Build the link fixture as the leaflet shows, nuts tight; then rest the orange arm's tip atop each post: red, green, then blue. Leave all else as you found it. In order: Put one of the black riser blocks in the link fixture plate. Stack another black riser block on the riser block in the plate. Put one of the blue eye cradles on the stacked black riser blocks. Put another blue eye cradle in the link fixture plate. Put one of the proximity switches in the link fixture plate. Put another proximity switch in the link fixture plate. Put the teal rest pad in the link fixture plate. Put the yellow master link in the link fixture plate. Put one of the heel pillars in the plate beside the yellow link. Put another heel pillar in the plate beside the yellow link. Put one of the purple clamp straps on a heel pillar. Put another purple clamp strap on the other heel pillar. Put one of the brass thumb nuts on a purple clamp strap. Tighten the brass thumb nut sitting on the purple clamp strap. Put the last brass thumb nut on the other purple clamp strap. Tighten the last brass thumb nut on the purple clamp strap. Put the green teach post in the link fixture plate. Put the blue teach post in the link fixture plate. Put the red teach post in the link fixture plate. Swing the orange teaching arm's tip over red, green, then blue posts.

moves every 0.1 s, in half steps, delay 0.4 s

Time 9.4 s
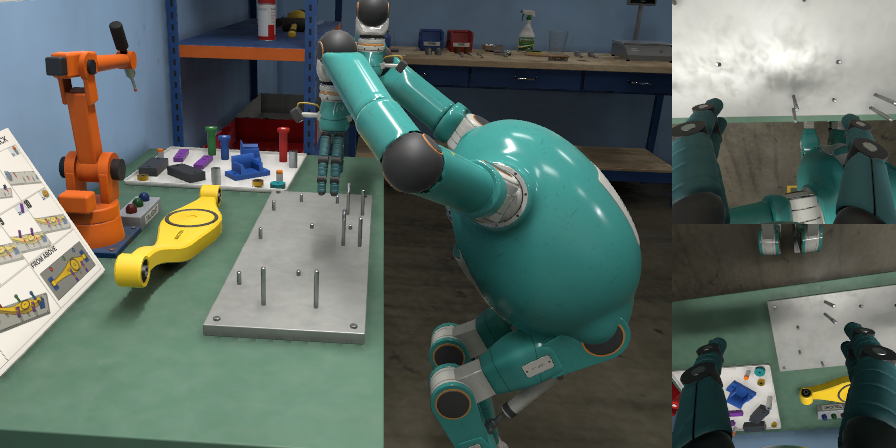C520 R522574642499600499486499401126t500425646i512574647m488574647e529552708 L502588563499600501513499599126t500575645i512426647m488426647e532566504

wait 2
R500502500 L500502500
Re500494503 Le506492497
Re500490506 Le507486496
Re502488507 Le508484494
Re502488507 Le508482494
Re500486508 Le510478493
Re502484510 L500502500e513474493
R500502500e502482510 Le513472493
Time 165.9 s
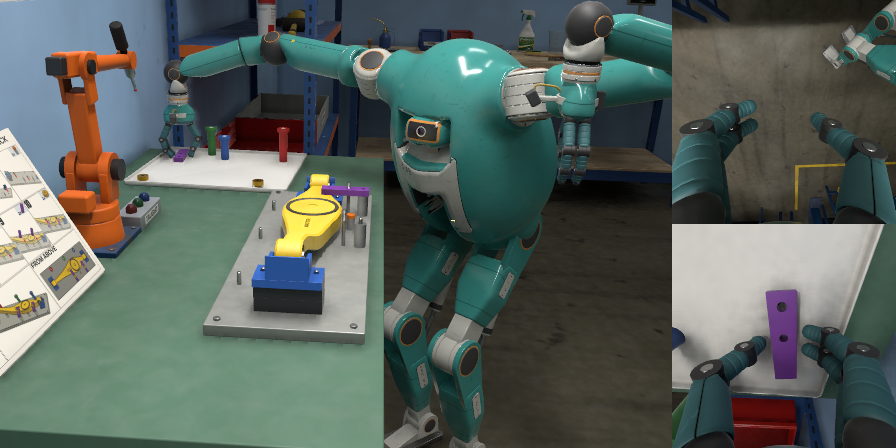C520 R388625746500600500400500496040t500471646i512528646m488528646e461548741 L600572528499600500515500599060t500539645i512462647m488462647e666533560

R500504500t500512500i500488500
Rt500506500i500490500m500495500
Rt500502499i500499500
Rt500512495i500493497m500491497
Rt500522490i500485494m500484494
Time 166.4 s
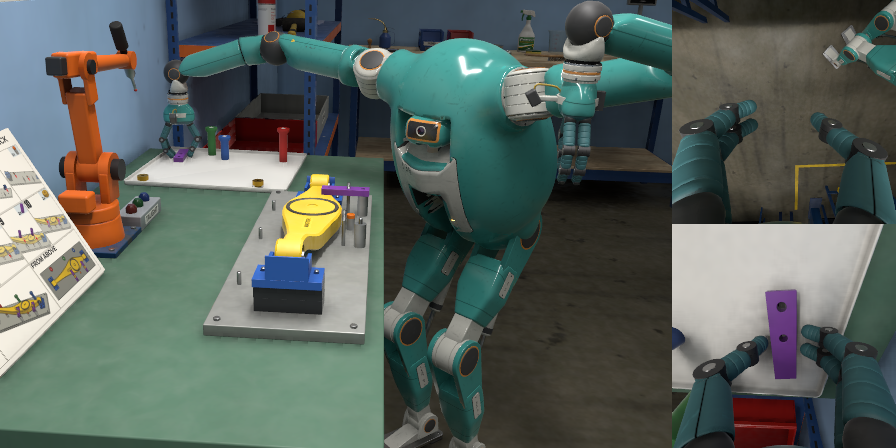C520 R388626746500600500400500496032t500476646i512525647m488524647e461548741 L600572528499600500515500599060t500539645i512462647m488462647e666533560

R501502499t500528487i500480492m500479492
R508492491501498499500t500526487i500480492
R517480477500494500500m500479492
R532472450500488500500
R551472424499482499500t500525488i500479492
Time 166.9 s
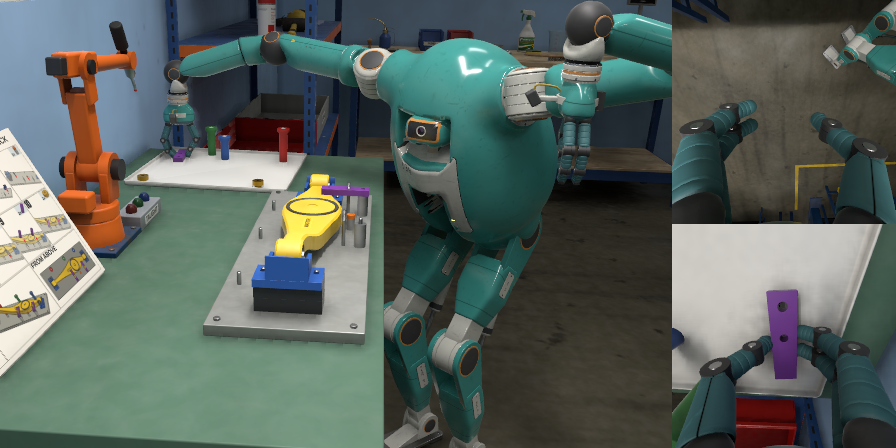C520 R388626746499600500400499496023t500480645i512520646m488520647e461548741 L600572528499600500515500599060t500539645i512462647m488462647e666533560

R562476404499478499500
R569482394500476500500
R573484390500474500500
R574484388499474499500
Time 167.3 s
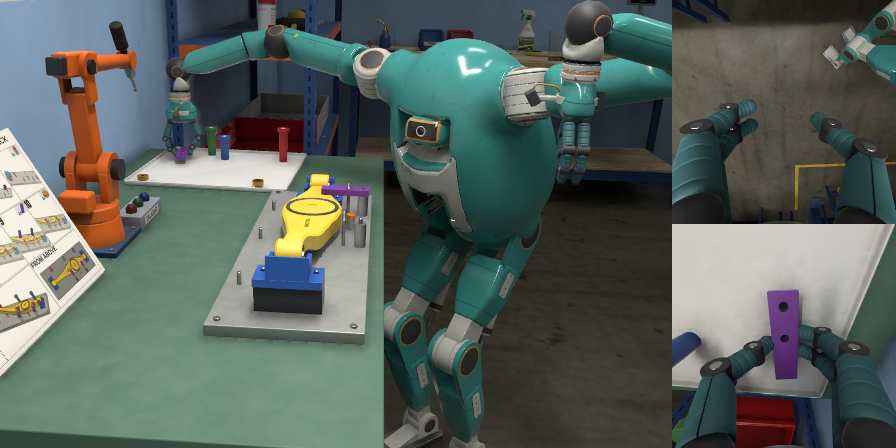C520 R392622740500600500400500491022t500481645i512520646m488520647e464543745 L600572529499600500515500599060t500539645i512462647m488462647e666533560

R574484385500474497500
R574486388500474497500
R573486390499474499500
R573486387499472499500
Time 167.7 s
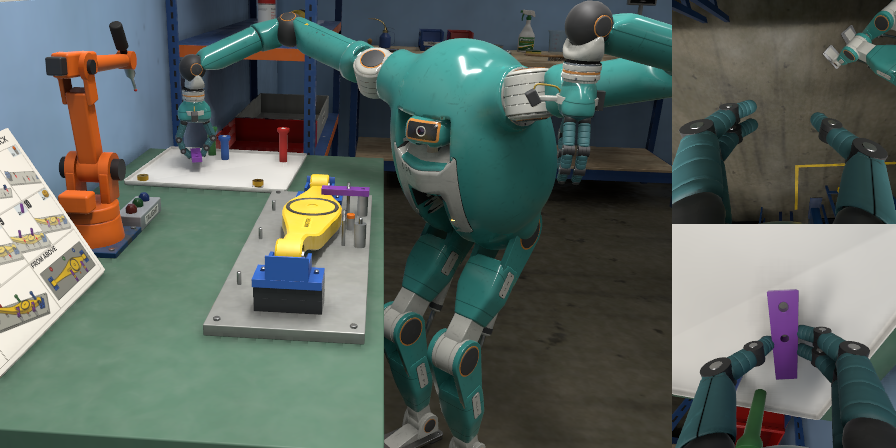C520 R407618717499600501404499473022t500481645i512520646m488520647e470535750 L600572528499600500515500599060t500539645i512462647m488462647e666533560

R573484387499472499500
R574484388499474499500e462520455
R574484388499474499500e456520439
R573484387500474497500e453520427
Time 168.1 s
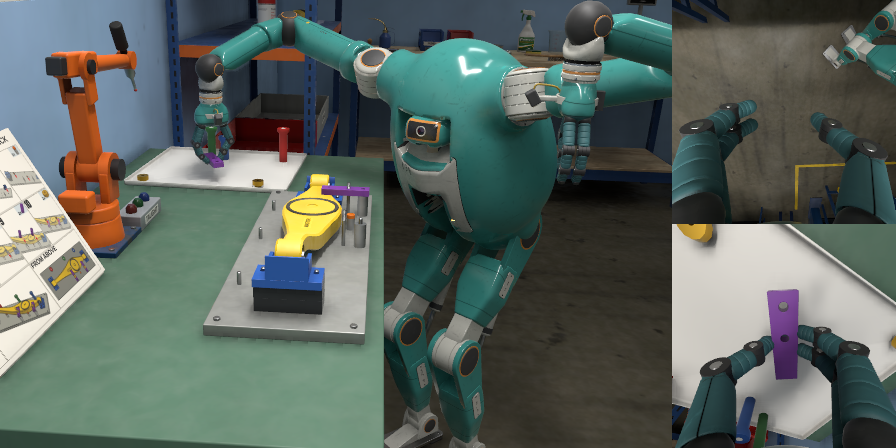C520 R423614692499600501411500455022t500481645i512520646m488520647e469536748 L600572528499600500515500599060t500539645i512462647m488462647e666533560

R574486388500474497500
R574486388500474500500
R574486388500474500500
R573484390499474499500
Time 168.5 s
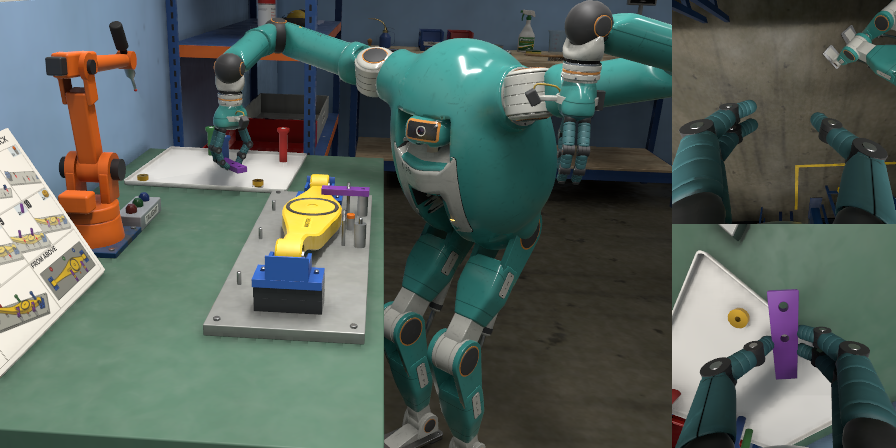C520 R440611667499600500422499437022t500481645i512520646m488520647e460540738 L600572528499600500515500599060t500539645i512462647m488462647e666533560

R574484388499474499500e482510377
R574484388499474499500
R576484390500474500500
R576484390499474501500
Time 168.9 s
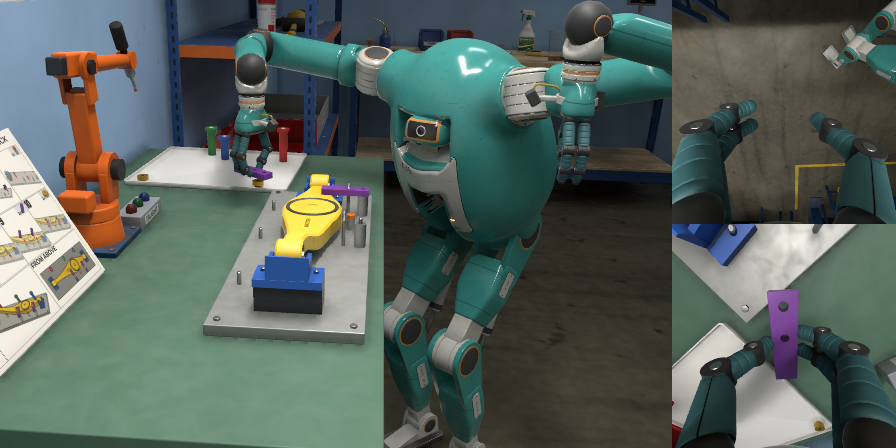C520 R456608642500600501436500423022t500481645i512520646m488520647e450546716 L600572528499600500515500599060t500539645i512462647m488462647e666533560

R573484390497474500500m500478491
R573484390499474499500e540494378
R576484390500472500500e553488379
R574486391499472501500e563492386
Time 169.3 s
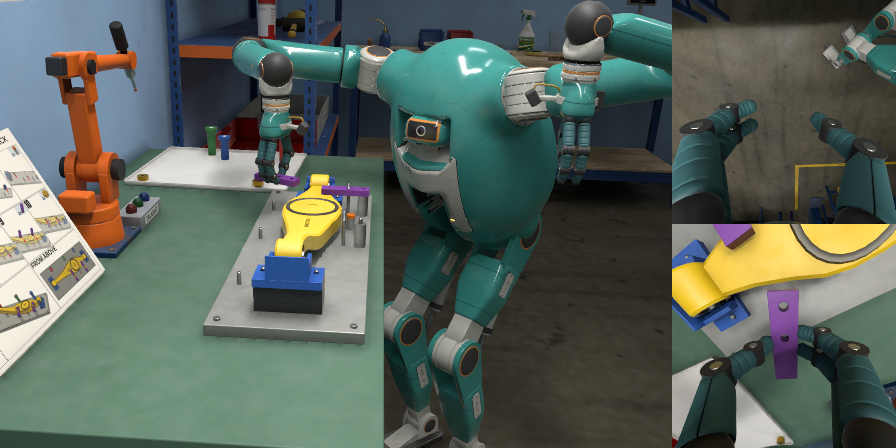C520 R473604617500600501453501412022t500481645i512520646m488520647e448548688 L600572528499600500515500599060t500539645i512462647m488462647e666533560

R574488391497474500500e571492394
R570492395497476500500
R554498421497482500500
R536504448499488499500
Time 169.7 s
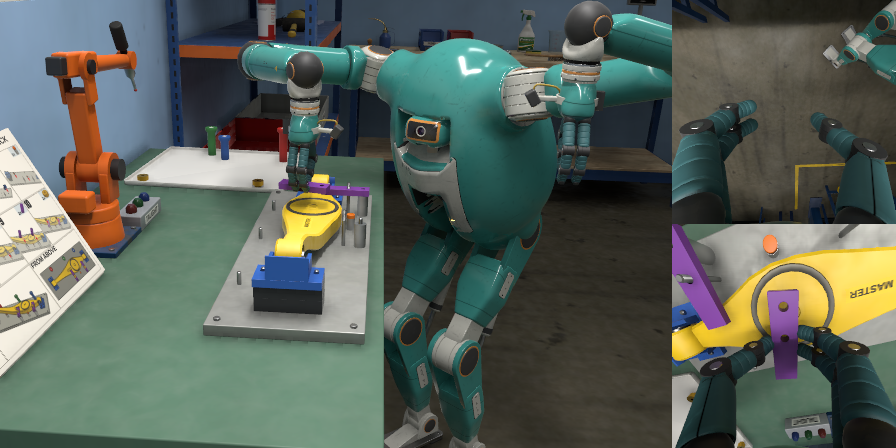C520 R489601593500600501472501404022t500481645i512520646m488520647e457547660 L600572528499600500515500599060t500539645i512462647m488462647e666533560

R515504476499494499500
hold
hold
R499500499499500501500
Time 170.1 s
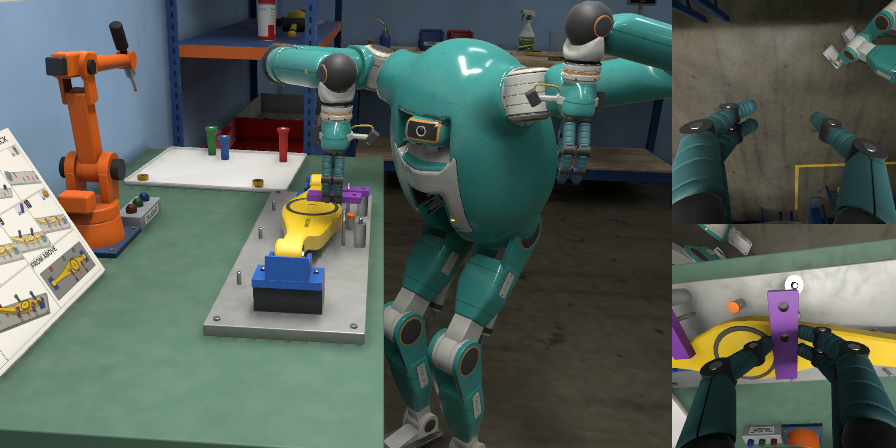C520 R504599571500600501490501401022t500481645i512520646m488520647e473547639 L600572528499600500515500599060t500539645i512462647m488462647e666533560

R499500499
hold
hold
Rt500524489
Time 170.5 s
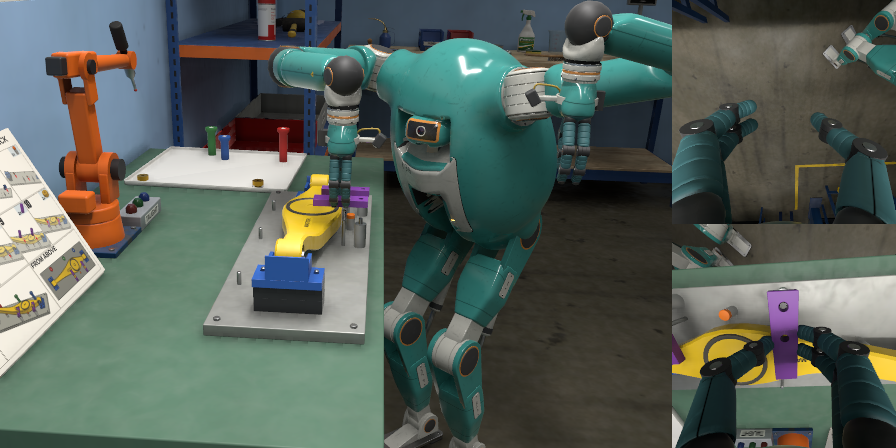C520 R506600568500600500493500400022t500481645i512520646m488520647e476547636 L600572528499600500515500599060t500539645i512462647m488462647e666533560

R501504501497498500500
R503508503496498501500
R503508503496498501500
R501508501496498501500
R500508500
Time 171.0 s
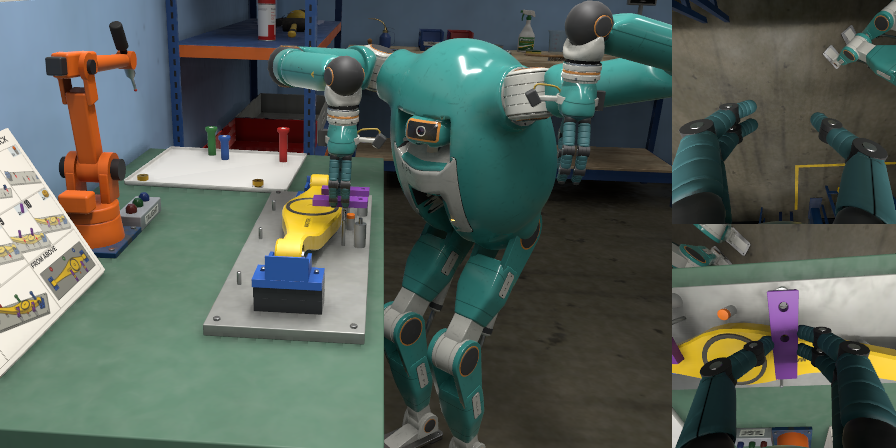C520 R506600568500600500493500400022t500481645i512520646m488520647e476547636 L600572528499600500515500599060t500539645i512462647m488462647e666533560

R500508500
R500510500
R500512500
R500510500
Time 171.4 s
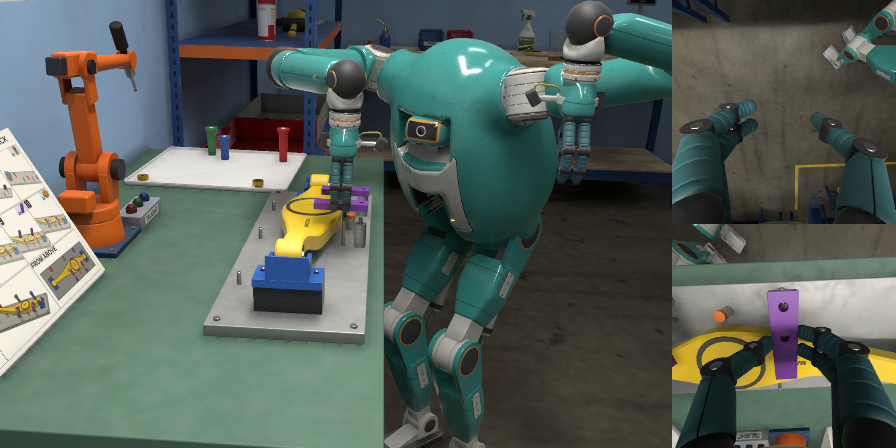C520 R506602568499600496494496400022t500481645i512520646m488520647e474548637 L600572528499600500515500599060t500539645i512462647m488462647e666533560

R501510501
R501510501
R500510500
R500510500
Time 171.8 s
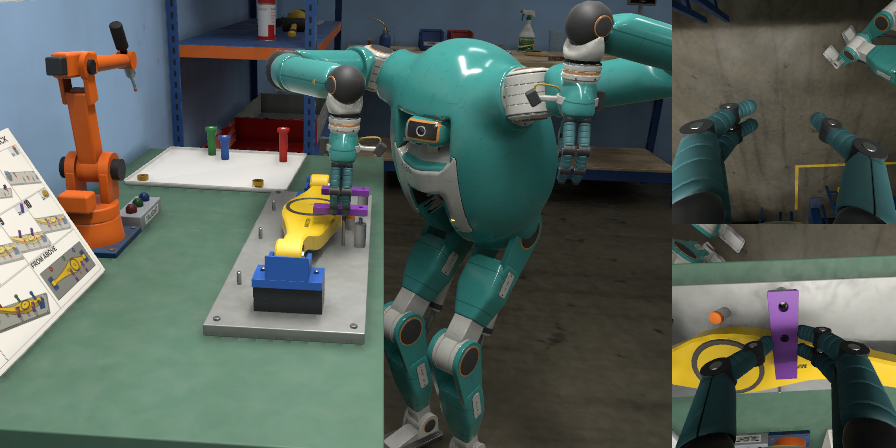C520 R506604568499600496494496400022t500481645i512520646m488520647e474550637 L600572528499600500515500599060t500539645i512462647m488462647e666533560

R500510500
R500510500
R500510500
R500510500
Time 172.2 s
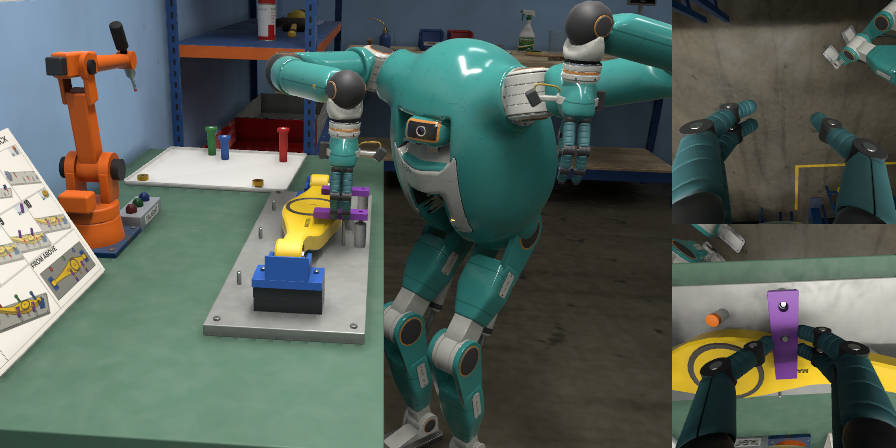C520 R506607568499600496494496400022t500481645i512520646m488520647e474551637 L600572528499600500515500599060t500539645i512462647m488462647e666533560

R500508500
hold
hold
Rt500515494i500487495m500486495
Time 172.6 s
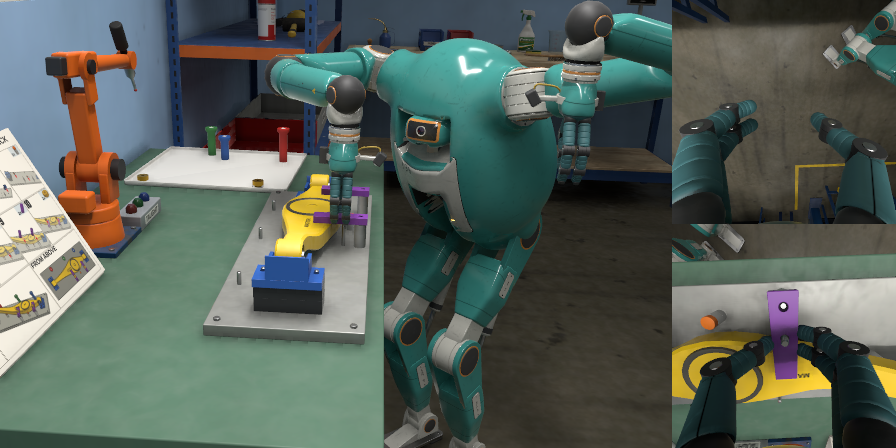C520 R506609568499600496494496400022t500481645i512520646m488520647e474552637 L600572528499600500515500599060t500539645i512462647m488462647e666533560

Rt500503499i500498499m500497499
R500502500t500499500i500501500m500501500
R500498500t500498500i500502500m500502500
R500486500t500497500i500503500m500503500
R499468504500498500500t500494500i500506500m500506500
R490450519500492500500t500493500i500506500e486468514
R481444537500482500500i500504500e471462533
R465460569500466500500
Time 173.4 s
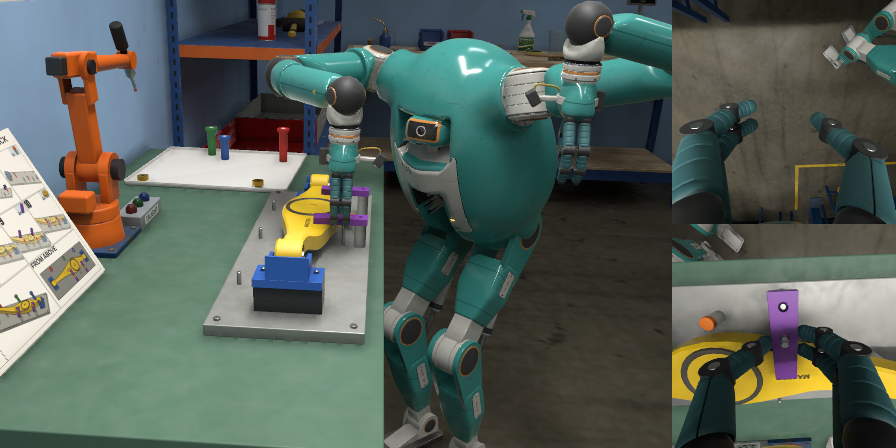C520 R506609568499600496494496400026t500479645i512522646m488522647e474553637 L600572528499600500515500599060t500539645i512462647m488462647e666533560

R452480593501452499500
R444496610504444499500
R442500619503440500500
R442504619503440500500
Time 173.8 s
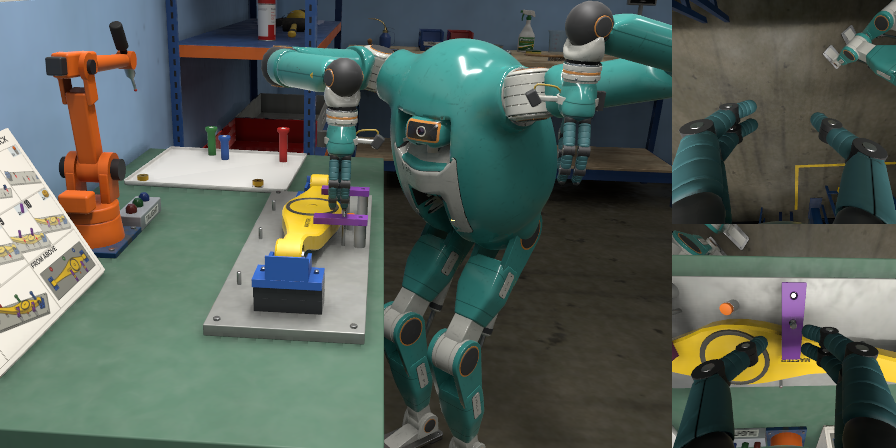C520 R504600572499600496502496400039t500472645i512528647m488527647e471547641 L600572528499600500515500599060t500539645i512462647m488462647e666533560

R442504619504440499500e454502623
R442504621504440499500e466498628
R442506621503440500500e477500633
R442510619503440500500e490496637
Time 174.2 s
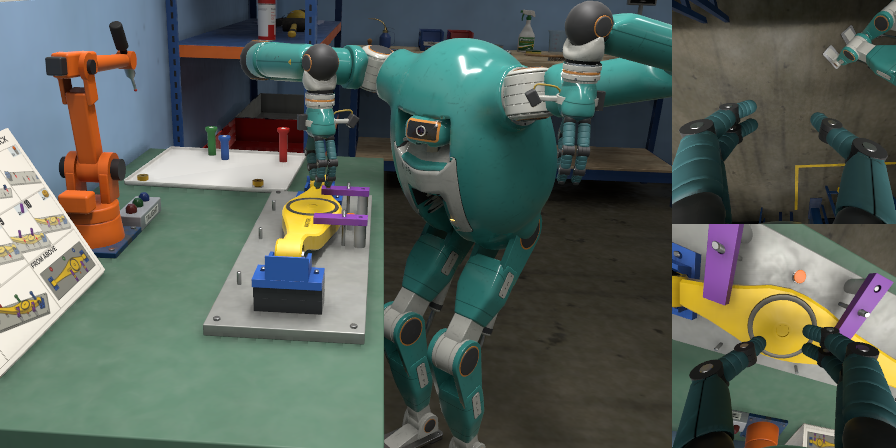C520 R493597595500600496541496409040t500471645i512528646m488528647e456547662 L600572528499600501515500599060t500539645i512462647m488462647e666533560

R442514619503440500500
R444518619503440500500
R446522617503440500500
R444524619503440500500
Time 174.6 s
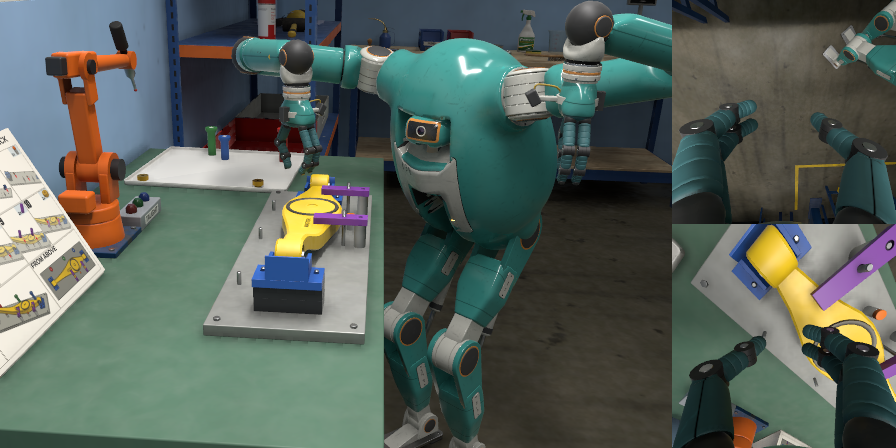C520 R480598622501600497577498436040t500471645i512528646m488528647e448547691 L600572528499600501515500599060t500539645i512462647m488462647e666533560

R446526617500440500500
R450524607500444500500
R457520594501452501500
R467514569501464501500
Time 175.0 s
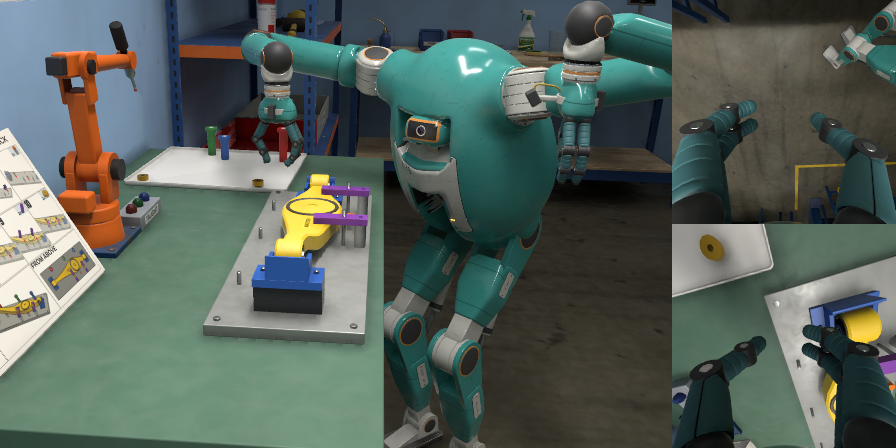C520 R468602648501600499597499477040t500471645i512528646m488528647e452545722 L600572528499600501515500599060t500539645i512462647m488462647e666533560

R480508541500478500500
R489504520500490500500
hold
hold
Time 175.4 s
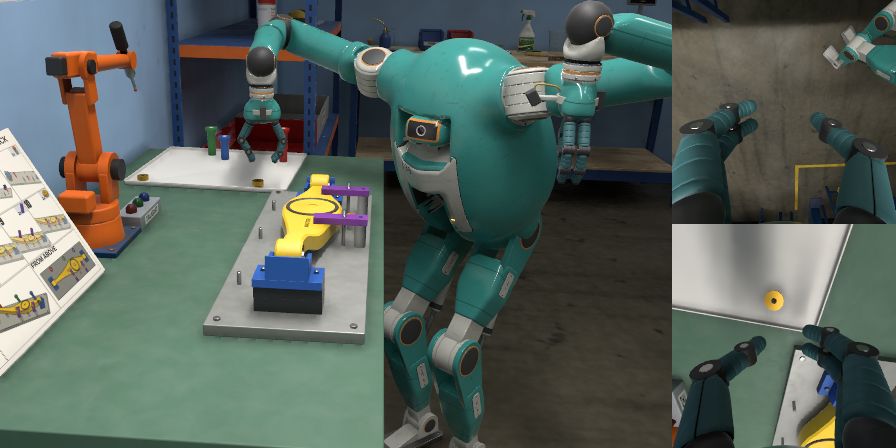C520 R456607672500600500598500518040t500471645i512528646m488528647e466536745 L600572529499600500515500599060t500539645i512462647m488462647e666533560

hold
hold
R500486500t500491500i500508500m500509500
R500472500t500483500i500517500m500517500
R500466500t500476500i500524500m500524500
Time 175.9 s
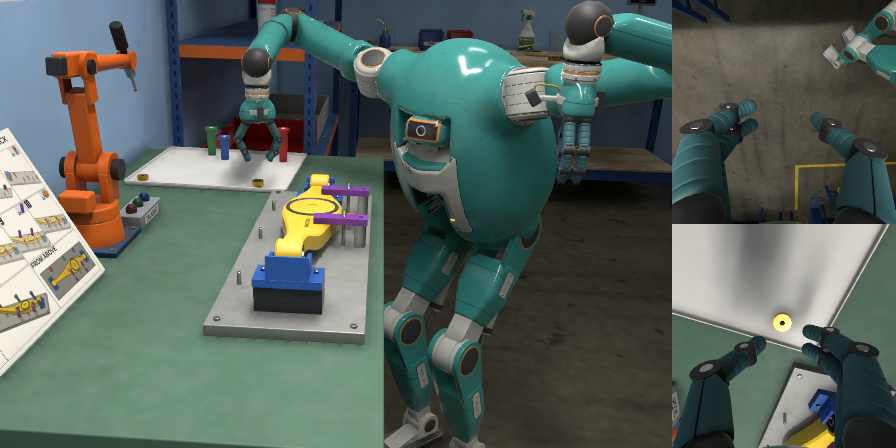C520 R454609678500600500596500528040t500471645i512528646m488528647e470533749 L600572528499600500515500599060t500539645i512462647m488462647e666533560

R500468500t500476500i500527500m500527500
R500480500t500479500i500520500m500521499
Rm500512499
hold
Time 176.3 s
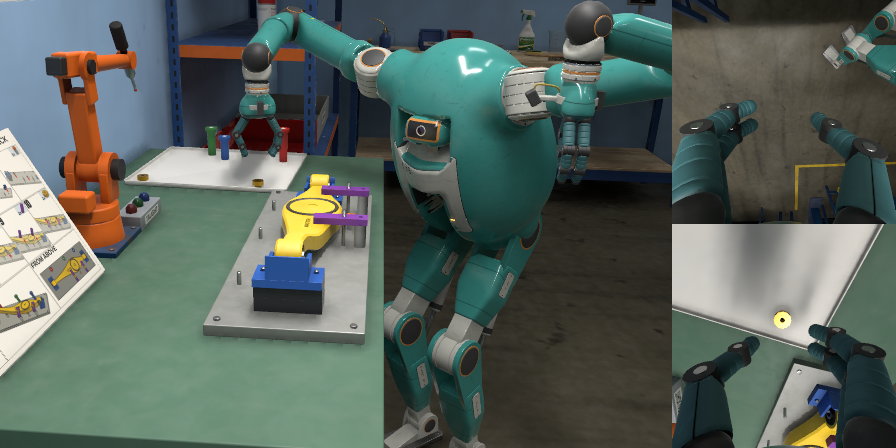C520 R454605678500600500596500528062t500460646i512539647m488539647e471532749 L600572528499600500515500599060t500539645i512462647m488462647e666533560

hold
hold
Rt500500499
hold
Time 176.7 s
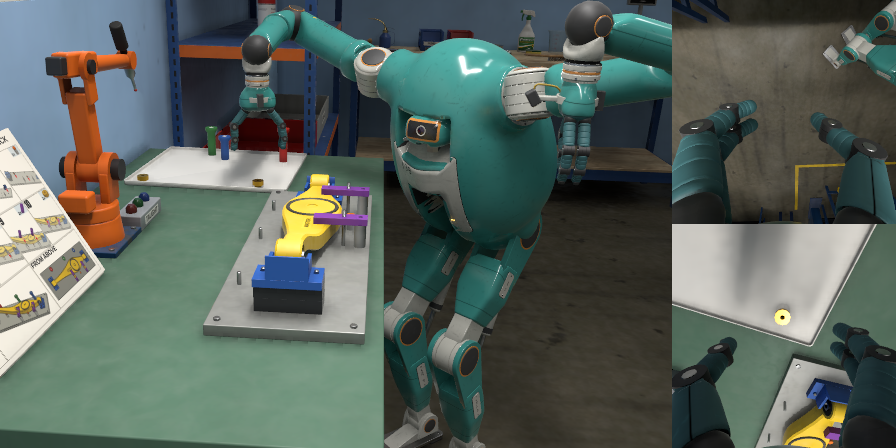C520 R454601678500600500596500528109t500436646i512562647m488562647e472531750 L600572528499600500515500599060t500539645i512462647m488462647e666533560

hold
R500500500500508500500
R500500500500520500500t500500501
R500500500501538501500
R500500500501554501500
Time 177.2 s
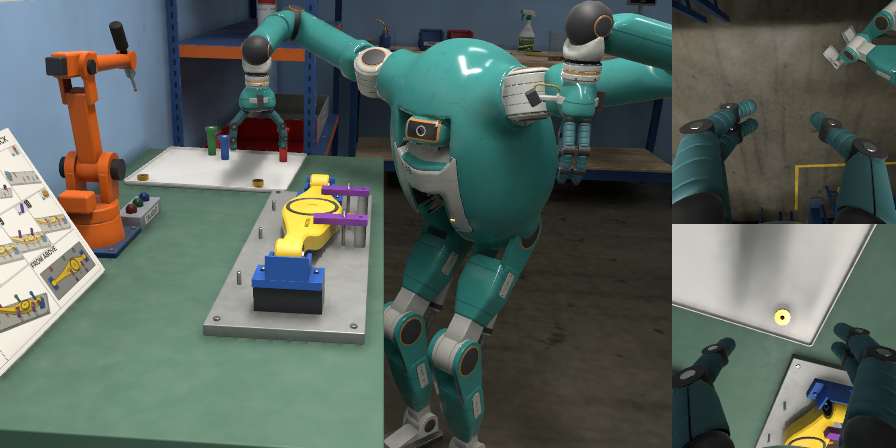C520 R454601678500600500596500528110t500436645i512562647m488563647e472531750 L600572528499600500515500599060t500539645i512462647m488462647e666533560

R500500500500566500500
R500500500500574500500
R500500500501578501500
R500500500501576501500
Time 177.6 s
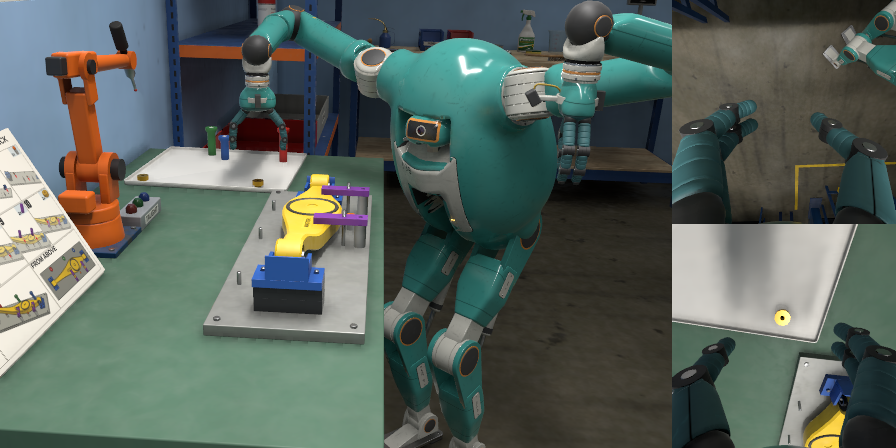C520 R454601678500600500600500507110t500436646i512562647m488563647e472531750 L600572528499600500515500599060t500539645i512462647m488462647e666533560

R500500500500568500500
R500500500500562500500
R500500500500546500500
R500500500500528500500
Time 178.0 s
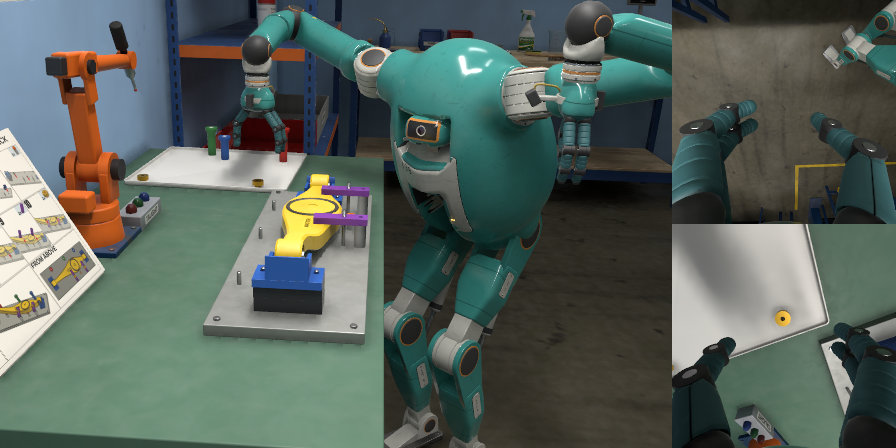C520 R454601678500600500588500452110t500436646i512562647m488563647e472531749 L600572528499600500515500599060t500539645i512462647m488462647e666533560

hold
R500500500500502500500
hold
hold
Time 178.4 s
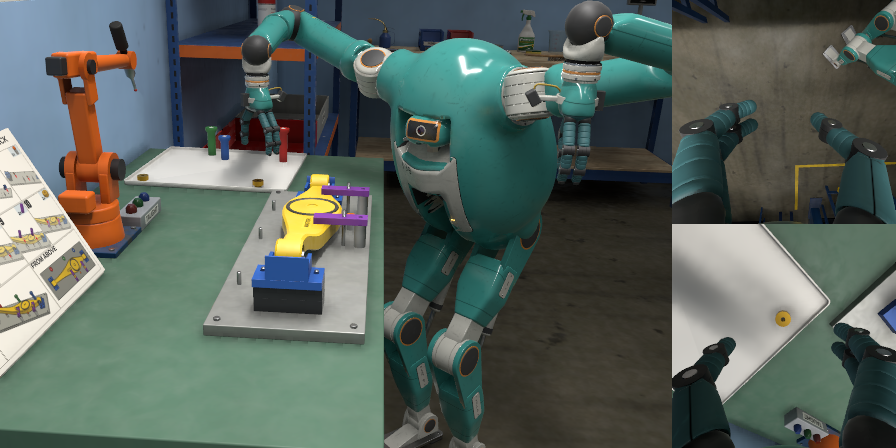C520 R454601678500600500562500421110t500436646i512562647m488563647e472531749 L600572528499600500515500599060t500539645i512462647m488462647e666533560

hold
R500504500500488500500t500508500i500493500m500492500
R499510499500472500500t500512500i500489500m500488500
R500516497500450500500i500489500m500488500
R500522497500430500500t500507500i500489500m500488500
R500524497499422499500t500504500i500489500m500488500
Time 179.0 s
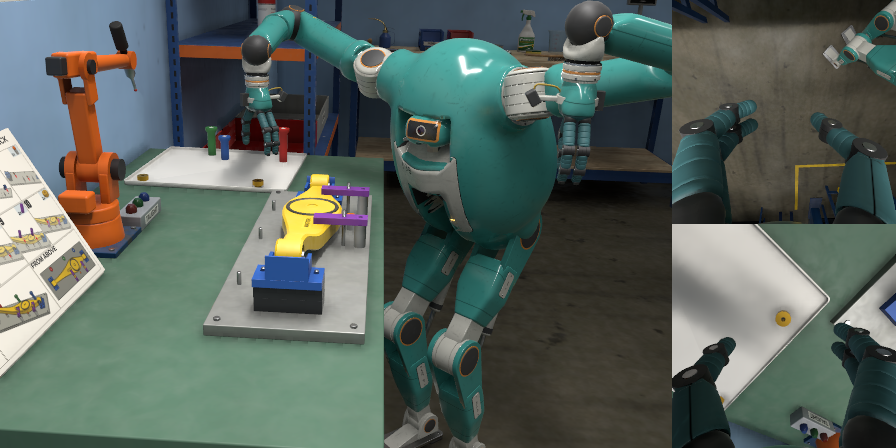C520 R454601678500600500559500420110t500436646i512562647m488563647e472531749 L600572528499600500515500599060t500539645i512462647m488462647e666533560

R499524499499426499500t500505500i500489500m500488500
R497518497500442500500t500506500i500489500m500488500
R499510499500462500500t500508500i500488500m500488500
R500504500500482500500t500509500i500488500m500489500
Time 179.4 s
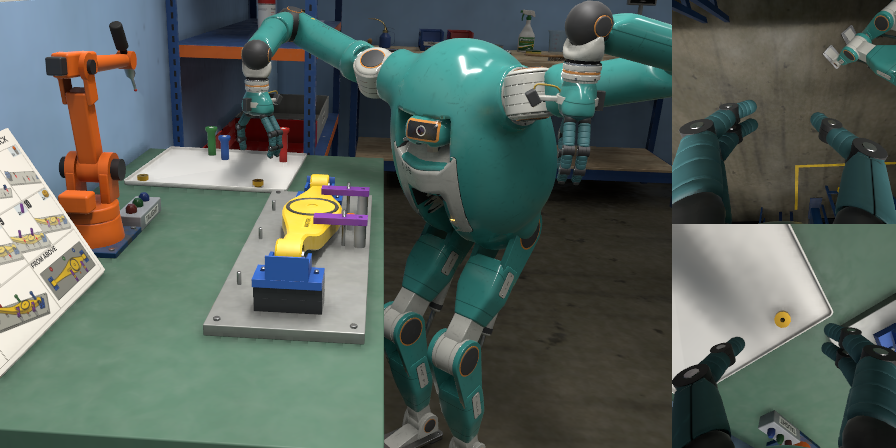C520 R454604677500600500584500446086t500447646i512550647m488550647e471532749 L600572528499600500515500599060t500539645i512462647m488462647e666533560

Rt500509500i500495500m500495500
Rt500511500i500494500m500496500
Rt500512500
Rt500506499i500493499m500493499
